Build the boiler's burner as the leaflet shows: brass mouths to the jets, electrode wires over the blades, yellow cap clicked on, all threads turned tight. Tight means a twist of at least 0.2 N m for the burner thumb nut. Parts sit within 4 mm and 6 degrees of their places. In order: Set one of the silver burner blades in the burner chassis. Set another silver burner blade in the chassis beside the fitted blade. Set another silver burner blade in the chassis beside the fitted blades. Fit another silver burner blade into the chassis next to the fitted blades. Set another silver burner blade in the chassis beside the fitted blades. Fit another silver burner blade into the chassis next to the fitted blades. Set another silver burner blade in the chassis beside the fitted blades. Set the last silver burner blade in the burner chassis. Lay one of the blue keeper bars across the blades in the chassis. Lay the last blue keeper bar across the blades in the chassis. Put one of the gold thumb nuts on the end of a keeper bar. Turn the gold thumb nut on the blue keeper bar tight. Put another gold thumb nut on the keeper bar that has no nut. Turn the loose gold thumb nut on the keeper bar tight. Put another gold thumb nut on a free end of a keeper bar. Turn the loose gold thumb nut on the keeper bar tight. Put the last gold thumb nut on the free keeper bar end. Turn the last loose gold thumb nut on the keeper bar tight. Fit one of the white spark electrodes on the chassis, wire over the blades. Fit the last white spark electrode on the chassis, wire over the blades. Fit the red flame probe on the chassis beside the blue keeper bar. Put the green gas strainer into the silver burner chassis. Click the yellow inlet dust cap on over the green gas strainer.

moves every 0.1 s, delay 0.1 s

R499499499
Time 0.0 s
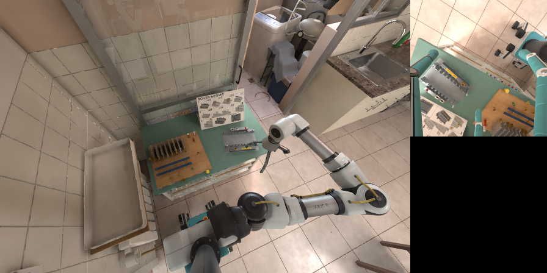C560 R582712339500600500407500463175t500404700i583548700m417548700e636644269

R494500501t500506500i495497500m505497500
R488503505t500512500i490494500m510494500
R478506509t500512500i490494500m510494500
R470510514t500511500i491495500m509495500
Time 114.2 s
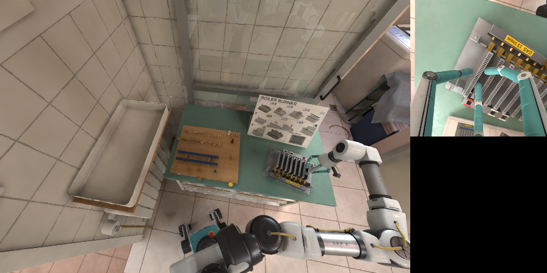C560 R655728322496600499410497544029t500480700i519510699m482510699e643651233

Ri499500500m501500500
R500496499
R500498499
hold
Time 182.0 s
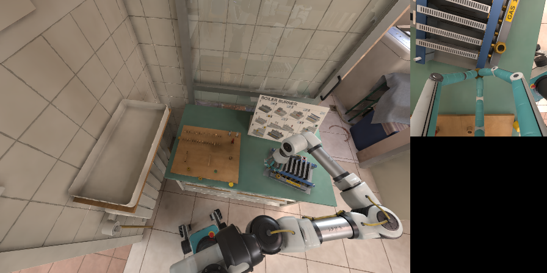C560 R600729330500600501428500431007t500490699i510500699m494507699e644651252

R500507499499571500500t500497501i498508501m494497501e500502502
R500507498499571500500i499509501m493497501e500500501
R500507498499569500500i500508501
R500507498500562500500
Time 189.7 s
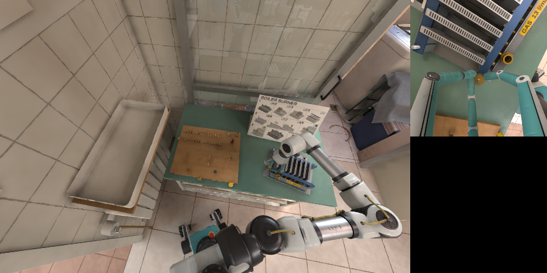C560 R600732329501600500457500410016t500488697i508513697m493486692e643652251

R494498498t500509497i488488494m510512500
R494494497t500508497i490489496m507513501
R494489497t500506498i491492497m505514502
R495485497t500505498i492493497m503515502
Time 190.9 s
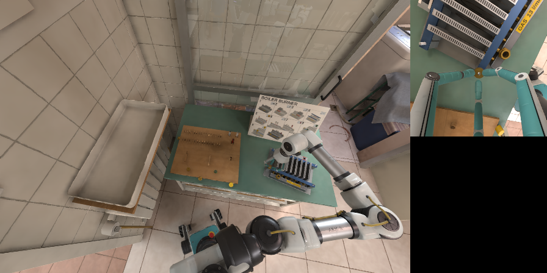C560 R600727329500600500457500410018t500485700i513508699m487507699e644651251

Rt500494500i506503501m494504501
Rt500493500
Rt500494500i505503500m495503500
hold
hold
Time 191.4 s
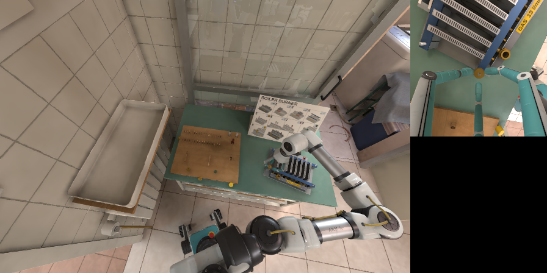C560 R600727329500600500457500410031t500478700i519511700m481511700e644651251

hold
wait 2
R499498498500485500500
R499498498500469500500
R499498498500457500500e500502500
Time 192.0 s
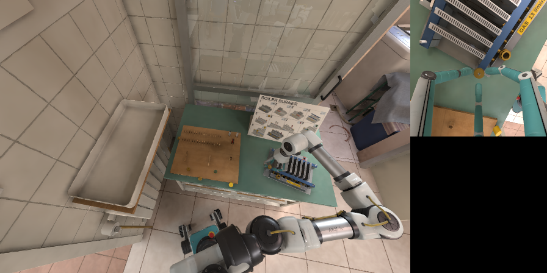C560 R600727329500600500464500407032t500477700i519511699m481511699e644651251

R499500498500456500500
R500507498500469500500
R500514498500484500500
R500512499
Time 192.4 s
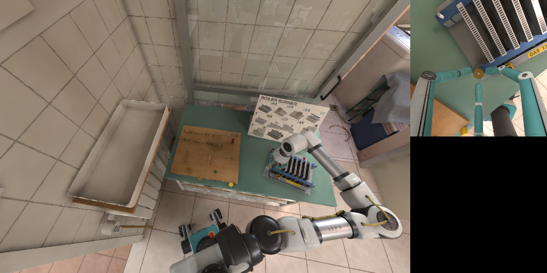C560 R599729329500600500509500400032t500477700i519511699m481511699e643652251

hold
hold
hold
Rt500503500i498499500m502499500
Rt500506500i496498500m504498500
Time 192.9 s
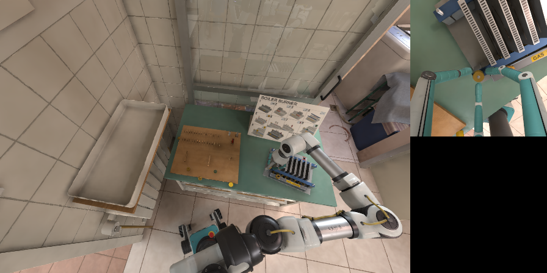C560 R600731329500600500511500401032t500477700i519511699m481511699e643652251

R498499499
Rt500505500i496498500m504498500
Rt500504499i497498499m503498499
Rt500512496i486492495m513492495
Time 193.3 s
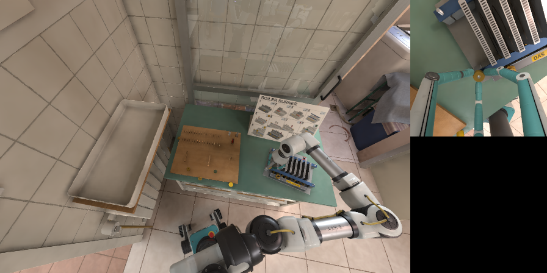C560 R599731329500600500511500401022t500484700i515509699m485509699e643652251

Rt500518492i477487490m522487490
Rt500518493m521488491
Rt500513495i484490493m515491494
R499499498500505500500t500515495i481488492m518490493
R499499498500510500500t500519493i476485489m523487490
R499500498500514500500t500517494i478487490m520488491
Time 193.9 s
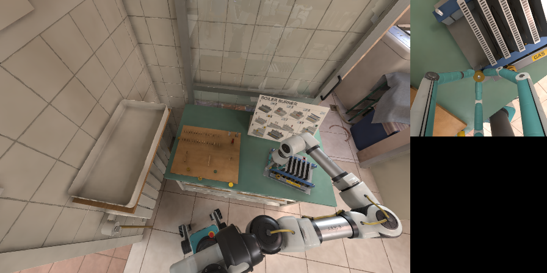C560 R599732329500600500506500400019t500485698i514508699m487508698e643652252

R499501498500516500500t500520493i475486489m523486490
R500501498500516500500t500522492i471485487m525484488e500503500
R500500498500516500500t500525490i467484484m528481486
R500500499500516500500i466486484m526480486
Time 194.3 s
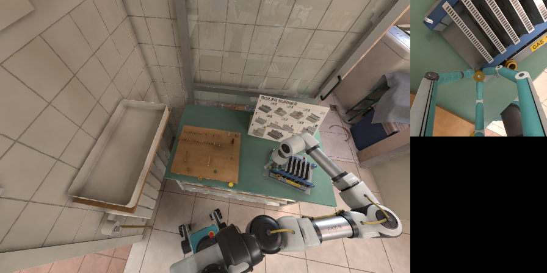C560 R599732329500600500490500401018t500485698i516506699m489510698e643652252

R500500498500516500500i465487485m525479487
R500500498500511500500t500524491i465489485m524478487
Ri464490485m523476487
hold
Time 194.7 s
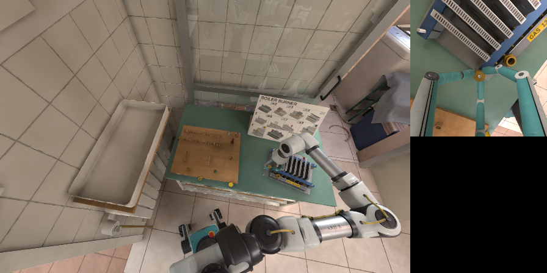C560 R599732329500600500474500403018t500485698i517504699m491511698e644652252

Ri463492485m521475487
hold
R500500498500502500500i463493485m520474487
R500500498500505500500
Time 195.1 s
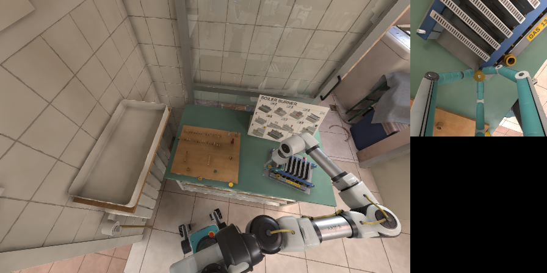C560 R599732329500600500474500404018t500485698i517505699m490510698e644652252

R500500498500509500500
R500500498500511500500t501524491i462493484m520473487
R500500498500511500500
R500500498500508500500t501524491i461494484
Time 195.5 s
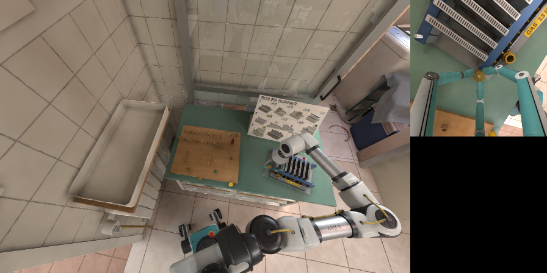C560 R599732329500600500465500406018t500485698i516505699m490510698e644652252

hold
Rt501524491i461495484m520472487
hold
Rt501524491i460495484m520471487
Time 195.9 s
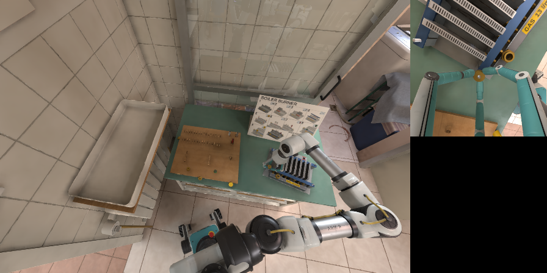C560 R599732329500600500461500408018t500485698i516506699m489509698e643652252

R500500498500502500500
R500500498500505500500
R500500498500509500500t501524491i461495484m520471486
R500500498500512500500t501523491i461496484
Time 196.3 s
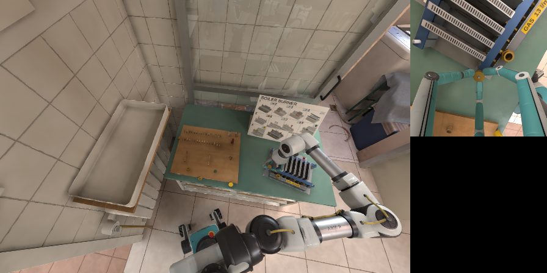C560 R599732329500600500459500409018t500485698i515507699m488509698e643652252

R500500498500512500500
R499500498500509500500t501523491
Rt501524491i460496483m520470485
Rt501524491m520469485
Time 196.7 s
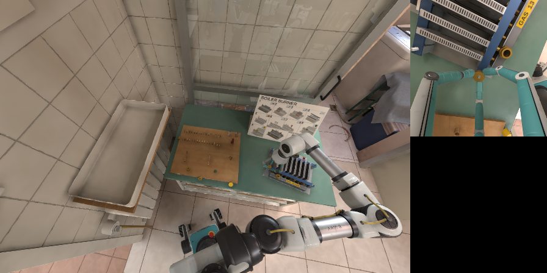C560 R599732329500600500449500414018t500485698i515507699m488509698e643652252

Rt501525491i459496483
Rt501525491
R500500498500502500500t501525491
R500500498500505500500t501525491i459497483m520469485e500504499
R499500498500509500500t501525491
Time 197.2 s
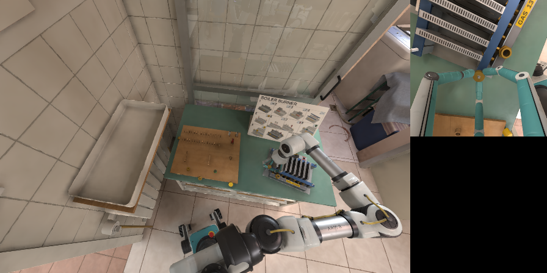C560 R599732329500600500448500414018t500485698i515507698m488509698e643652252

R499500498500512500500t502524491m520468485
R499500498500512500500t502524491i459497483m521470485
R494499498500508501500t500519492i476483488m520507495
Rt500512496i485486493m514513499
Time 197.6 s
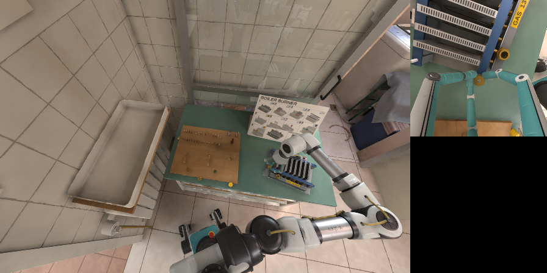C560 R600732329500600500439500421013t500491696i507509696m493484691e642652251

Rt500505498i493491496m508515501
Rt500501500i495498499m504516503
Rt500498501i498500500m501518504
Rt500497501i500501500m499519505
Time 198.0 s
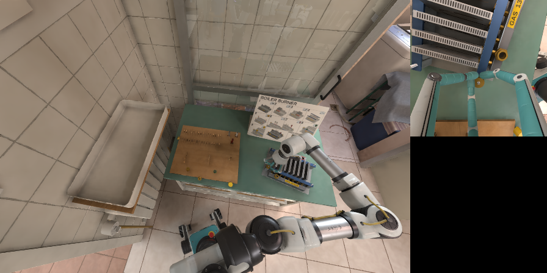C560 R599732329500600500436500423009t500493696i507505696m493486692e642652251

Rt500496502i501501501m497520506
Rt500495502i502501501m496520506
Rt500494502i503501501m495520506
Rt500499501i499500500m499516504
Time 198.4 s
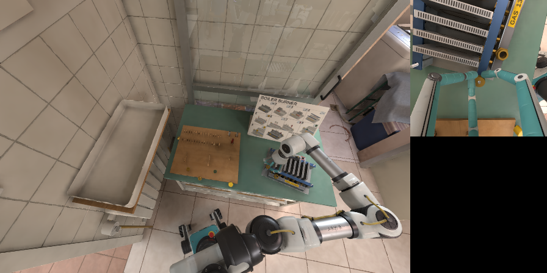C560 R599732329500600500436500423012t500491697i510508698m491489694e642652251

Rt500499501i500498501m498516505
Rt500496502i502499502m493516507
Ri503499502m492519507
Rm491522507
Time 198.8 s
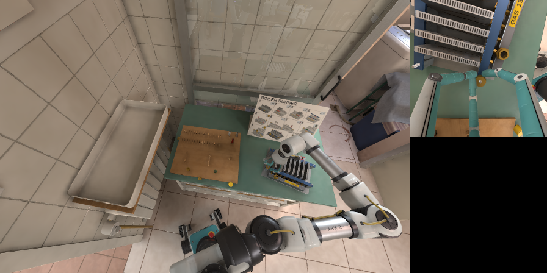C560 R599732329500600500436500423013t500488699i511508699m491491695e643652251

R497498497t500498500m490524506
R497494497i502499501m490526507
R497493496i502499500m489529506
R496494496i500500499m487526506
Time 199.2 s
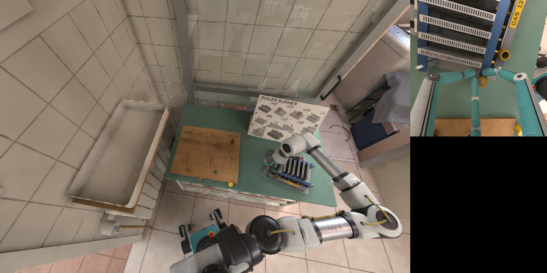C560 R600731329500600500436500423015t500485699i514507700m490498698e643652251

Rm489527504
Ri499501500m490527504
Rm491527503
R499498498500500500500m490527503
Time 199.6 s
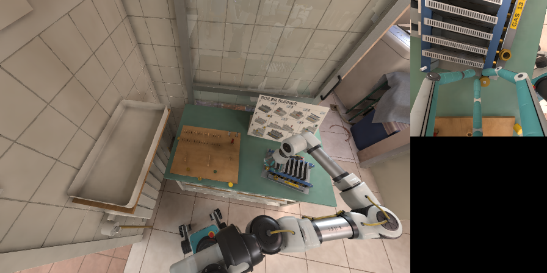C560 R599730329500600500436500424016t500485699i513507700m488504699e643652251

hold
Rm490524503
hold
R497500497m494518502
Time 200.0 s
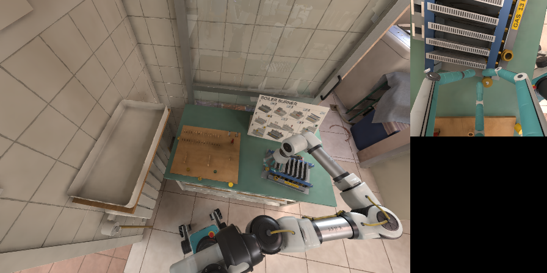C560 R600730329500600501435500424025t500485699i513508700m480518702e643652251

Rm505508499
Rm507484498
Rt500495500i504503500m503482498
Rt500492500i507504500m501483497
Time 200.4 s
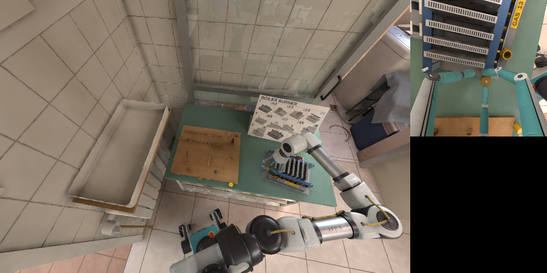C560 R600730329500600500436500424030t500485699i513508700m479526702e643652251

Rm503490497
Rm501493498
Rm500496499
Rm499500500
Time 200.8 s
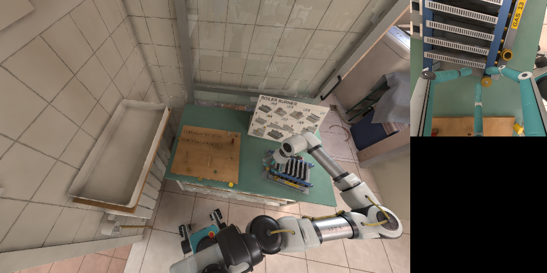C560 R600730329500600500436500424032t500477700i520512700m481509699e644652251

Rm500503501
hold
hold
R499488499t500498500i502501500m498501500
R496476499
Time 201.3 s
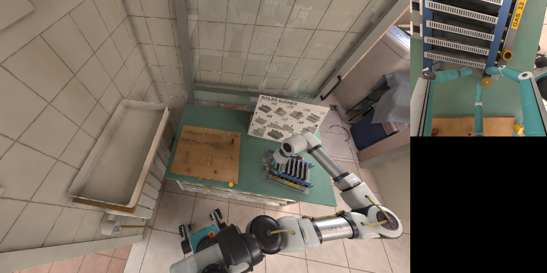C560 R600730329500600500436500424033t500477700i520512700m480512700e644652251

R483464499500498500500
R466460499500495500500
R447469499500492500500
R434481499500489500500
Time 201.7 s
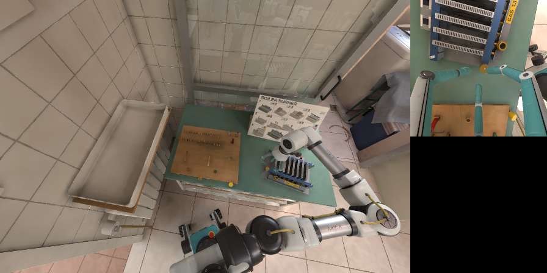C560 R593719330500600500438500421037t500475700i522513700m479512700e643651254

R426492499500487500500
R423496499500485500500
R423498499500484500500
R424499498500483500500
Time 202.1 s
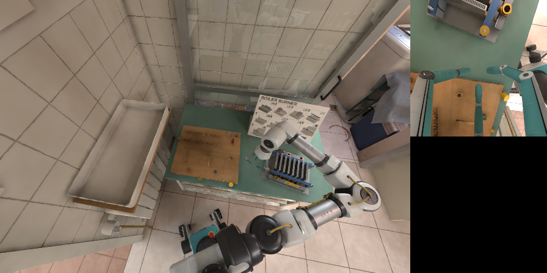C560 R569716330500600501451501413037t500475700i522513700m479512700e639652272

R425499498500482500500e466507566
R425499498500482500500e460503565
R425498499500482501500e453502563
R425498499500482501500
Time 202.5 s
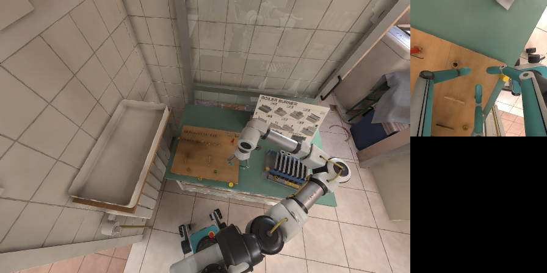C560 R543716329501600501471501404037t500475700i522513700m479512700e627655296

R424499498500481501500
R424499498500481500500
R424499498500482500500
R425499499500483500500e432500542
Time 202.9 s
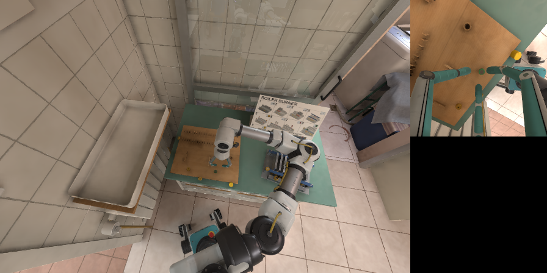C560 R518716329501600500493500400037t500475700i522513700m479512700e607656318

R425499499500484501500e432499535
R424499499500485501500e431498529
R425504498500486501500
R428512498500488501500
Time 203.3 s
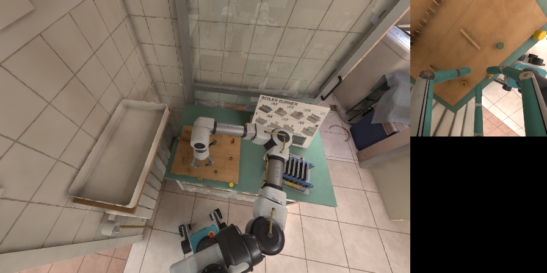C560 R492716329501600500512499401037t500475700i522513700m478512700e582656332

R444529498501491501500
R462544499501495501500
R481547498
R493539498
